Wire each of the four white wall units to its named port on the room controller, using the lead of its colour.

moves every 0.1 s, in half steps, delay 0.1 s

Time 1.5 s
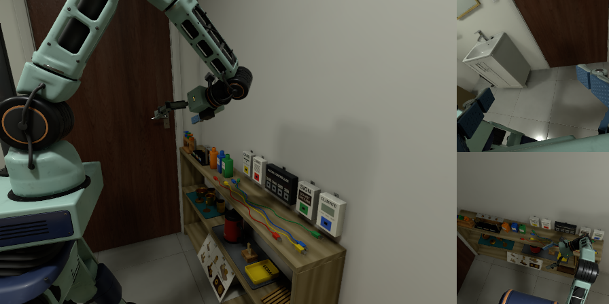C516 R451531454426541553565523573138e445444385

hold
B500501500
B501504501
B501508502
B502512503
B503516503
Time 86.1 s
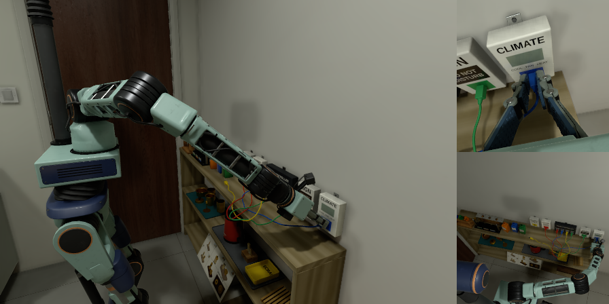C516 R568605417571561535543501410014e448511386

R500498500
hold
hold
R500498500500500500510
hold
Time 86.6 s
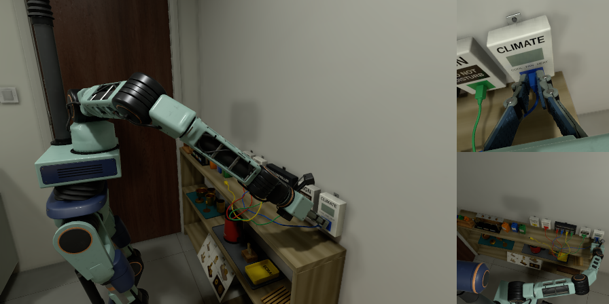C516 R568605417571561535543501410014e447511386

hold
hold
R495496497500498500500
R487484494500494500500
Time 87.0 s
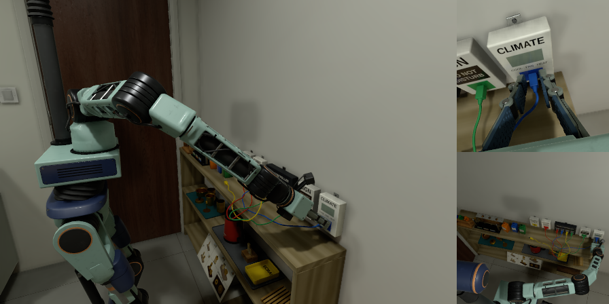C516 R568604417571561536544501410024e447510385

R474472500500488500500
R456464515500482500500
R444468538499476502500
R438482565499472502500
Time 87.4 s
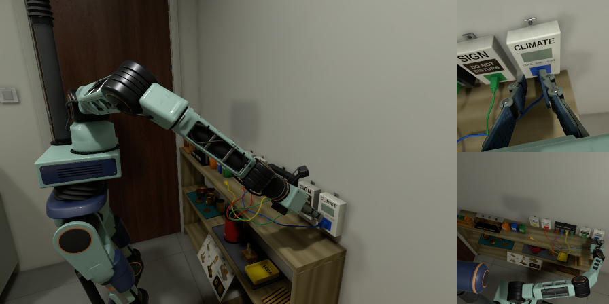C516 R559597420566561544555500417024e442502382

R438496584499470502500
R439500591499470502500
R440500590499470502500
R440500590501470503500
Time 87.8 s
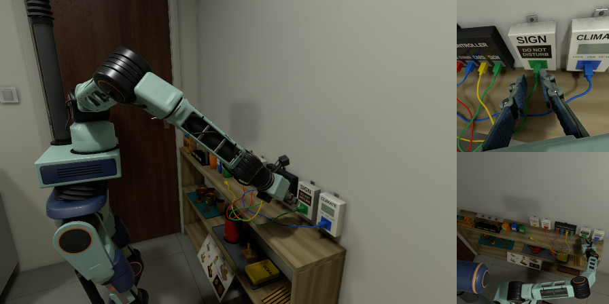C516 R545597439555562556572500431024e441498383

R439500591500470504500e505486510
R438500589498472503500e509488512
R437500590499470502500e513486517
R440500590499470502500
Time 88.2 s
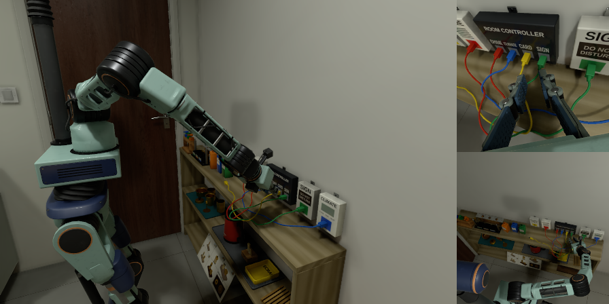C516 R531597460540563566586500448024e443495385

R441500588499472502500
R437500590499470502500
R439500587499470502500
R440500585497472501500
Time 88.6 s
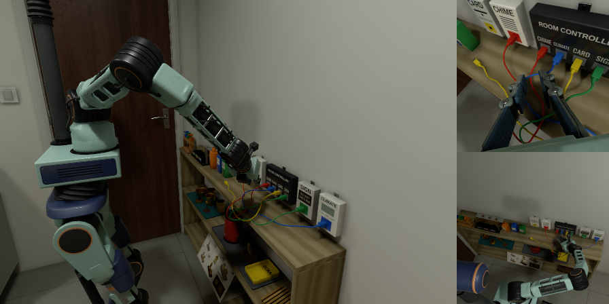C516 R518597479524565572595501468024e447492392

R437500590497470501500
R441500588499472502500
R440502590499470502503e532502543
R439506587498470499500e533506546
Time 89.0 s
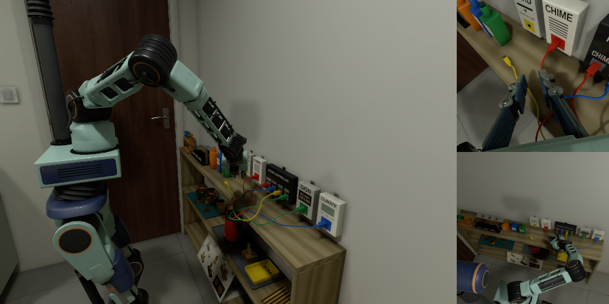C516 R504597499507566575600501490025e454490401

R449522574498474499500
R467546553499478502500
R484552530499482502500
R493542515500490500500
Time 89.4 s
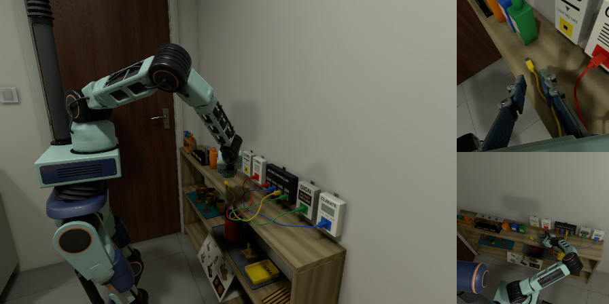C516 R496605511494567574600501508027e461496411

R499524506500496500500
R500510500
hold
hold
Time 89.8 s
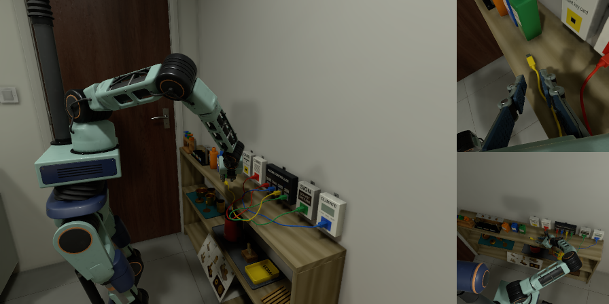C516 R495608512492567574600501510027e463499412

hold
R502502513500494500500
R499508528500490500500
R497516550500482500500
R497522562500478500500
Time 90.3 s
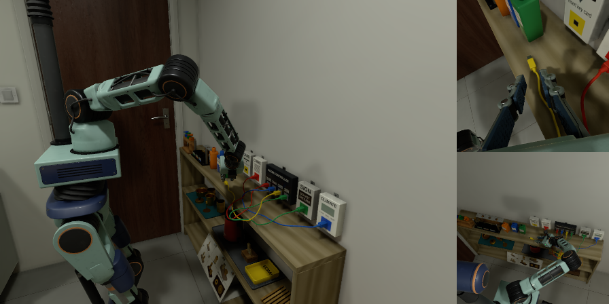C516 R495609516488567574599501515027e466501418

R496528556498482499500
R494532541498490499500
R496528526
R499520513
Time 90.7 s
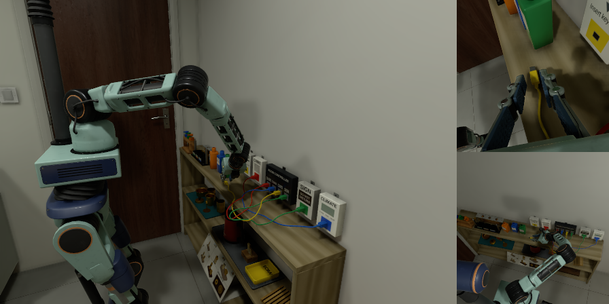C516 R494616527480567571596501527027e470507428

R500510504
R499506502
R499504502
hold
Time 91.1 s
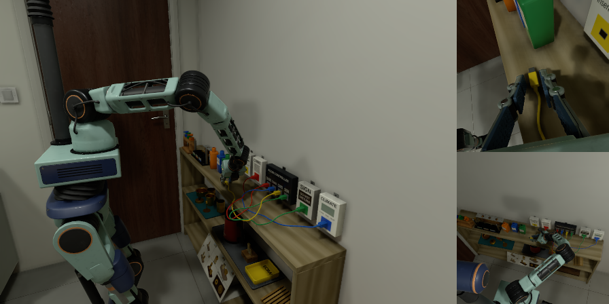C516 R494618528480567571596501526027e471509429

hold
R500500500501500498472
hold
hold
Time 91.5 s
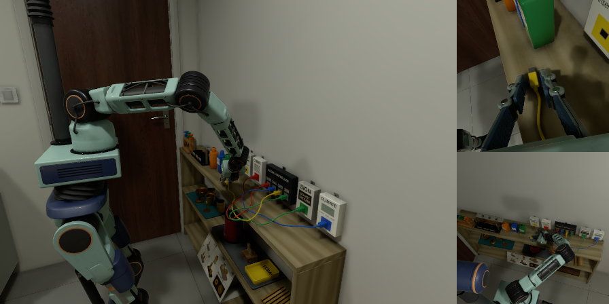C516 R494618528481567572596500526021e470509428

hold
hold
hold
R501494498500504500500
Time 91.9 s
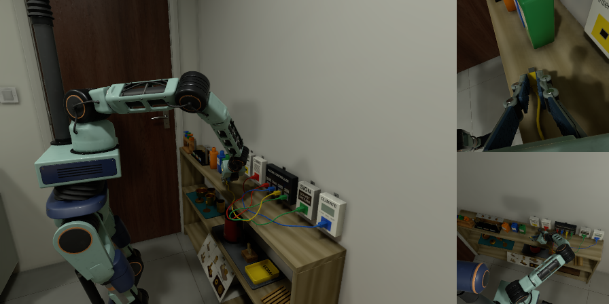C516 R494618528481567572597500526014e470509428

R501484498500514500500
R502474497500524500500
R502466497502532501500
R503462495502536501500
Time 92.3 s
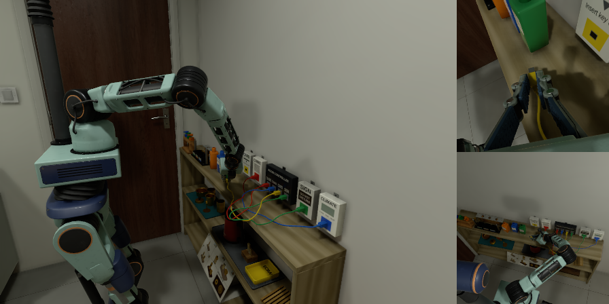C516 R494613528493567574600500510014e468504422

R503462495502536501500
R505466496502534501500
R506472499500536500500
R505476503500536500500
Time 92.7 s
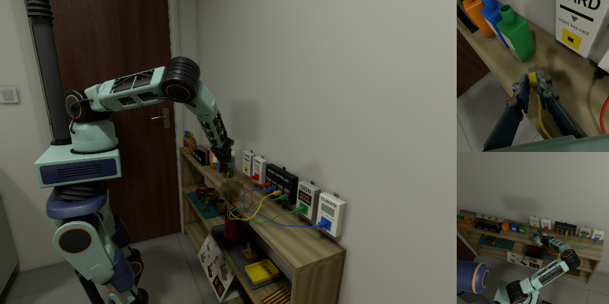C516 R495605527513567573598501482014e464500414

R507478507500536500500
R508484510502536501500e498524487
R509488512503536499500
R510492514501538498500
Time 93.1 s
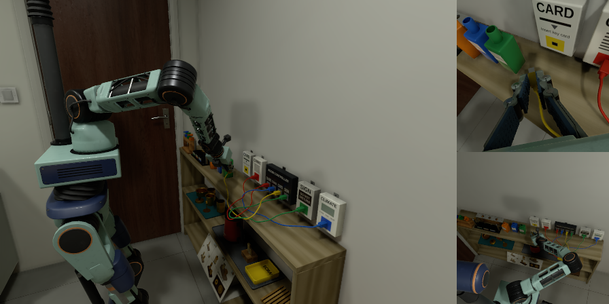C516 R497602529533566567590501456014e464505410

R510496514500538500500
R510498518501536498500
R512500519501536498500
R513502517500536500500
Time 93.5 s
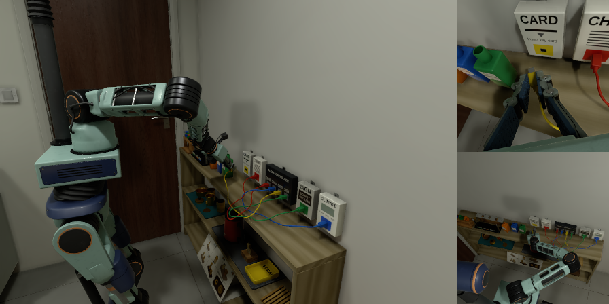C516 R499601532550566556574501432014e467515415

R516504517500538500500
R518508516499536497500
R523512516499536497500
R524516515500532500500
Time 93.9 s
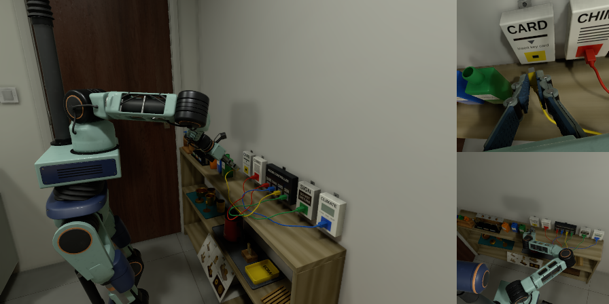C516 R503603536564566540552501415014e471523428

R520516510500524500500
R513510506501514498500
R505504503500506500500
hold
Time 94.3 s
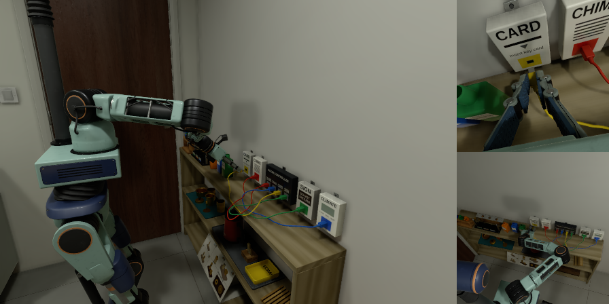C516 R506605538568566532541501409014e472527434

hold
hold
hold
R506498501
R514498504500502500500
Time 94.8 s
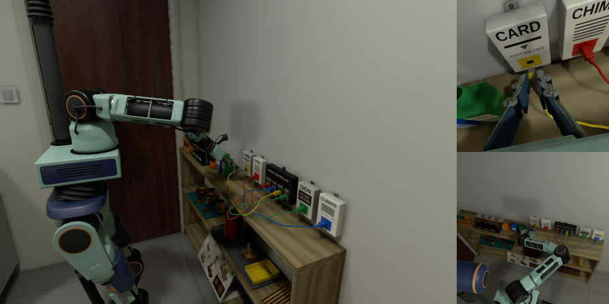C516 R507605538568566532541501409014e472527435

R516498508
R516498508
R519498507
R516500508
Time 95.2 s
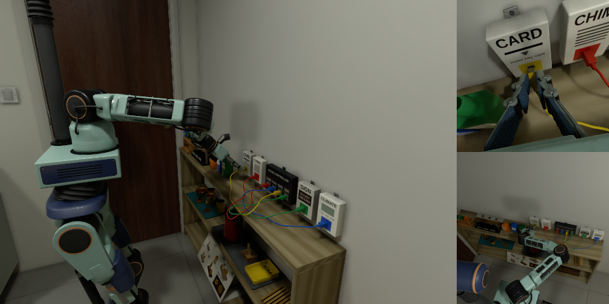C516 R510605539568566531540501409014e472526436

R518500509
R519500507
R517500506
hold
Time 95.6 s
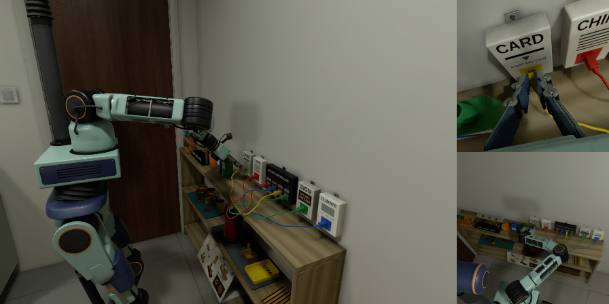C516 R511605540567567531540501409014e473526437

hold
hold
R520500510
R526500511
hold
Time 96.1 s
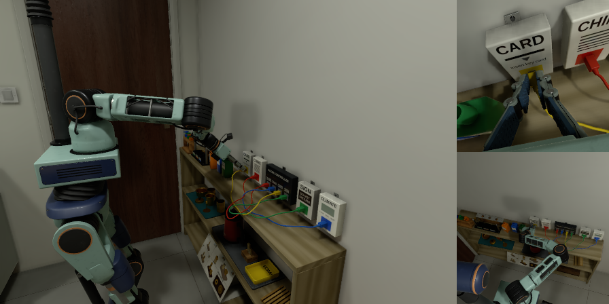C516 R512605540567568530540501408014e473526437

R518500509
R513500506
R507500504
R502500501
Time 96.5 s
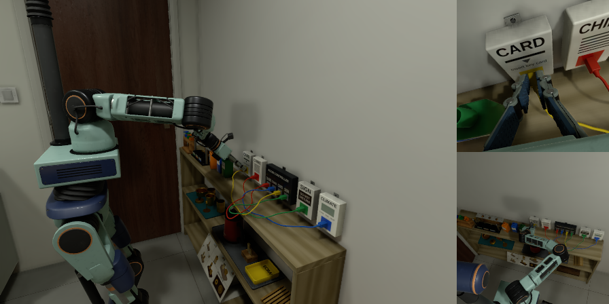C516 R512605540567567530540501409014e473525437

R498500499
hold
hold
R499498502501500498510
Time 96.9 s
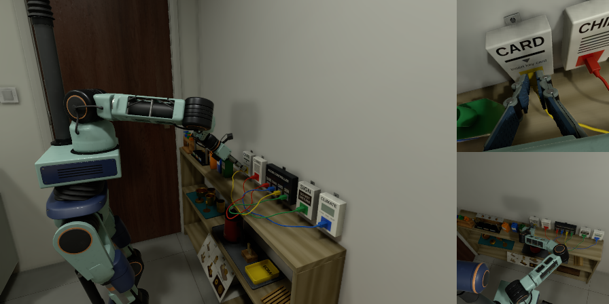C516 R512605540568566531541501409014e473526437

hold
hold
hold
R497498498
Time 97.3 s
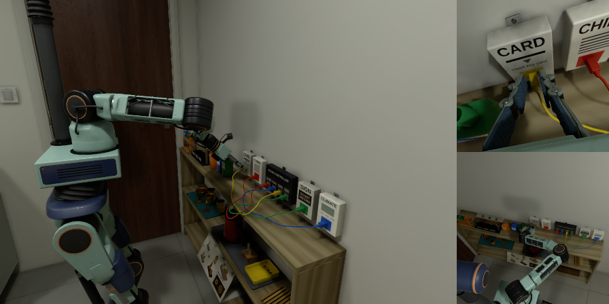C516 R512604540568566531541501409024e473526437

R490490494
R482476491500500500535
R472462488
R463450484
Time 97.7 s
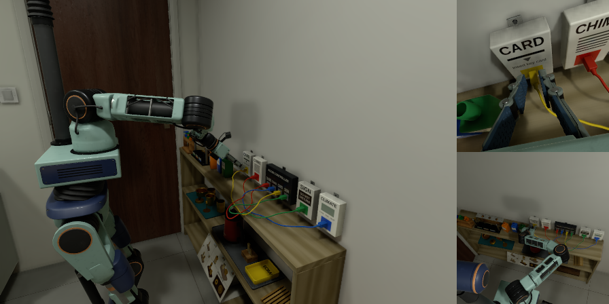C516 R509601539568566532541501409027e472523435

R456440480
R456440480
R464450482e495474485
R472460488
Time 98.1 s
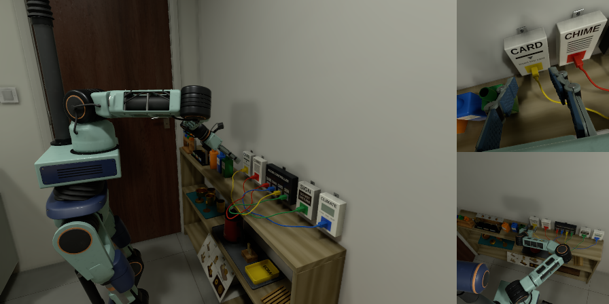C516 R500588535568566532541501409059e471515430

R482474491
R490486496
R496496500
hold
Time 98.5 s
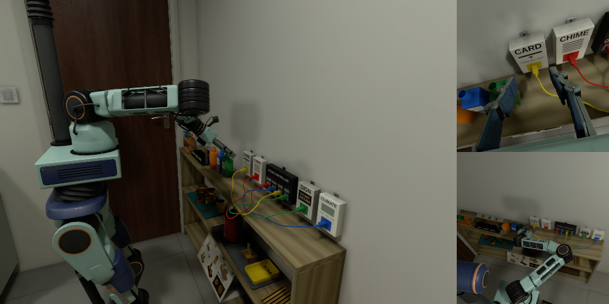C516 R496583533568566531541501409059e471513429

hold
hold
hold
hold
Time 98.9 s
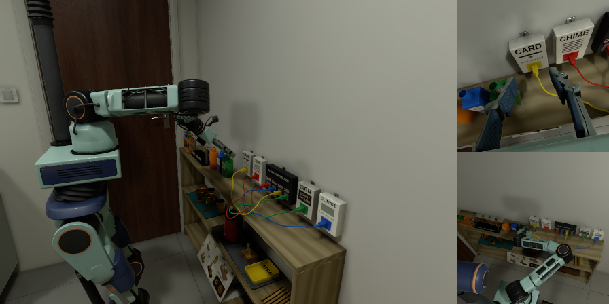C516 R496583533568566531541501409059e471513429

hold
hold
hold
hold
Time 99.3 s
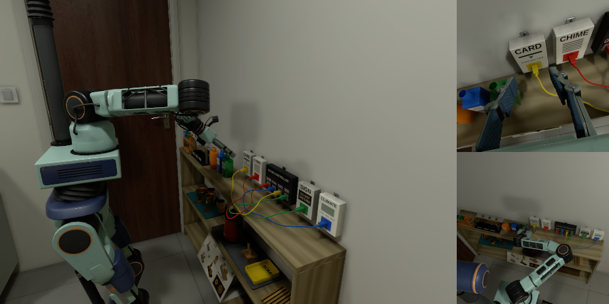C516 R496583533568566531541501409059e471513429

done
